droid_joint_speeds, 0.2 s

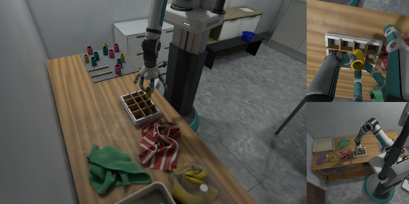R joints -24 48 107 -1 25 -4, 516 197 158, 0 -1 -100, 88 48 -1, 26, tips 0 -20 146, 89 -29 145, 13 18 146, -13 18 146, -89 -29 145. Torso joints 867. Base. Camera 1054 738 769, -54 -50 -68, -71 70 5

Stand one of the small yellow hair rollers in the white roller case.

[-0.30, 0.30, -0.50, 0.01, 0.19, 0.30, 0.93, 0.000, 0.000, 0.000, 0.000, 0.000, 0.000, 0.000, 0.000, 0.000, 0.000, 0.000, 0.000, 0.000, 0.000, 0.000, 0.000, 0.000, 0.000, 0.00]
